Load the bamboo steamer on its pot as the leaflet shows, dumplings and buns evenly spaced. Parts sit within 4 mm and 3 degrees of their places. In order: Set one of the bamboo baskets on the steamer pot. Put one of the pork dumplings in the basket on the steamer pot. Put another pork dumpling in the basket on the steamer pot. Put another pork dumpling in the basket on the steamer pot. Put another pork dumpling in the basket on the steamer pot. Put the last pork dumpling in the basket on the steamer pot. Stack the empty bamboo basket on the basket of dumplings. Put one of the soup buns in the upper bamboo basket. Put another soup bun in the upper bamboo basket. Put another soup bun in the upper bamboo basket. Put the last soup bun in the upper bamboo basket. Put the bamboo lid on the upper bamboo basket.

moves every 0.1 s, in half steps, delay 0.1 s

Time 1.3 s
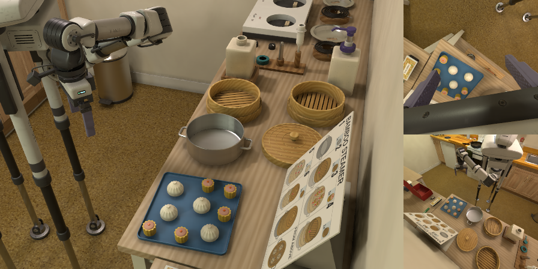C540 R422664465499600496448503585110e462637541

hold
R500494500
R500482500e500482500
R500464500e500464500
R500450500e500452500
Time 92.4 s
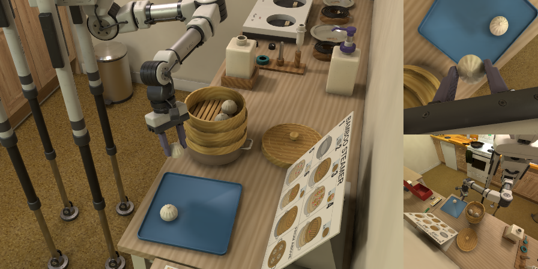C540 R478701482518596477421500439044e504640576

R533432580502508500500
R536442586500508500500
R537456592500510500500
R540468597500510500500
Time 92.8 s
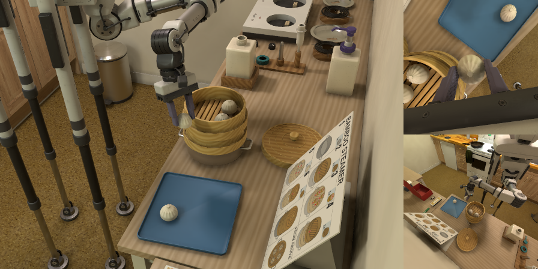C540 R484688498517596476418500443044e503634595

R540480599502510500500
R541488601502510500500e475526616
R541498601500510500500
R540504599500510500500
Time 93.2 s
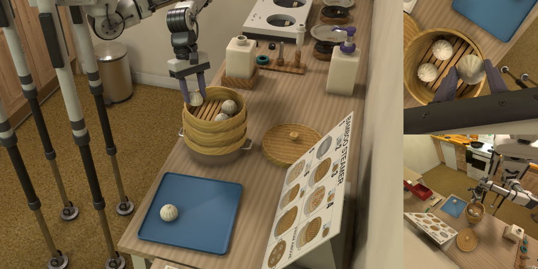C540 R492684519515596475414500450044e499635618

R535512588500508500500
R529516573502508500500
R521518552
R513516532
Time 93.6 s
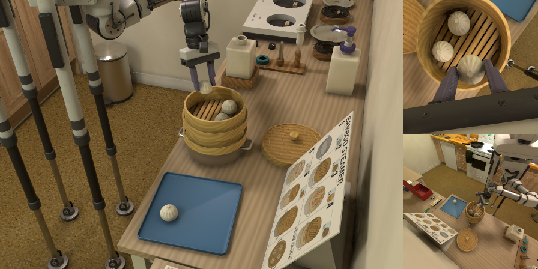C540 R499687536513596474411500455044e491642638

R506510515500502500500
hold
R500502500
hold
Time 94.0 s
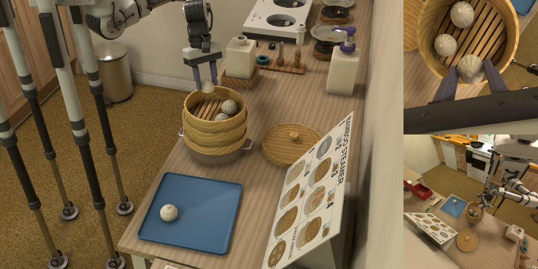C540 R500689539513596474410500456044e489645643

hold
hold
R500516500
R500532498
R500548498
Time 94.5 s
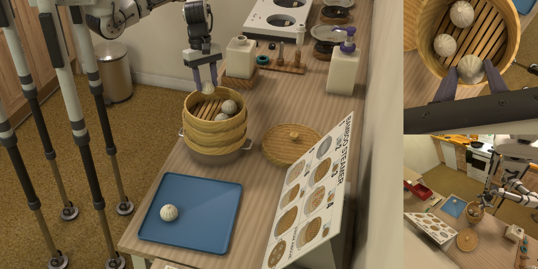C540 R500691539513596474410500456044e489645643

R500552500
R500550500
R500542500
R500530500
